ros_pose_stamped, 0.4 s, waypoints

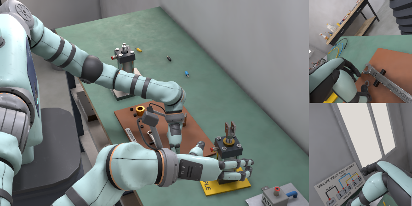R 411 -419 491, 72 57 -39, 63 -77 4, 81, tips 13 -10 103, 18 89 104, 3 90 105. L 451 47 27, -1 0 -100, 10 99 0, 13, tips 14 -21 90, 14 -58 92, 6 -36 62. Base. Camera 161 -938 1066, 18 76 -62, 97 -25 -3
right_pose: {position: {x: 0.4112, y: -0.4192, z: 0.4906}, orientation: {x: -0.781, y: -0.290, z: -0.526, w: 0.170}}
right_gripper: {position: 0.0806}
right_thumb: {thumb_x: 0.0126, thumb_y: -0.0103, thumb_z: 0.1033}
right_index: {index_x: 0.0178, index_y: 0.0890, index_z: 0.1043}
right_middle: {middle_x: 0.0034, middle_y: 0.0896, middle_z: 0.1053}
left_pose: {position: {x: 0.4508, y: 0.0466, z: 0.0273}, orientation: {x: -0.052, y: -0.999, z: 0.000, w: 0.003}}
left_gripper: {position: 0.0130}
left_thumb: {thumb_x: 0.0143, thumb_y: -0.0213, thumb_z: 0.0904}
left_index: {index_x: 0.0141, index_y: -0.0576, index_z: 0.0916}
left_middle: {middle_x: 0.0057, middle_y: -0.0362, middle_z: 0.0617}
base: {forward: 0.0000, left: 0.0000, turn_left: 0.000}

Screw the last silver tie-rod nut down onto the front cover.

right_pose: {position: {x: 0.4111, y: -0.4193, z: 0.4906}, orientation: {x: -0.781, y: -0.290, z: -0.527, w: 0.169}}
left_pose: {position: {x: 0.4510, y: 0.0468, z: 0.0067}, orientation: {x: -0.052, y: -0.999, z: 0.002, w: -0.002}}
left_gripper: {position: 0.0126}
left_thumb: {thumb_x: 0.0144, thumb_y: -0.0213, thumb_z: 0.0905}
left_index: {index_x: 0.0144, index_y: -0.0577, index_z: 0.0916}
left_middle: {middle_x: 0.0057, middle_y: -0.0362, middle_z: 0.0618}
